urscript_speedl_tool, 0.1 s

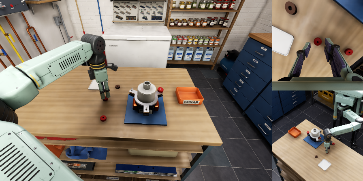R -165 416 476, 0 100 0, 44 0 -90, 42. Base. Camera 474, 0 65 76, 100 0 0

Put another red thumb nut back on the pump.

speedl(in_tool([-0.002, -0.001, 0.064, 0.08, 0.04, 0.06]), a=5)
rq_move(166)
set_base([0.000, 0.000, 0.00])
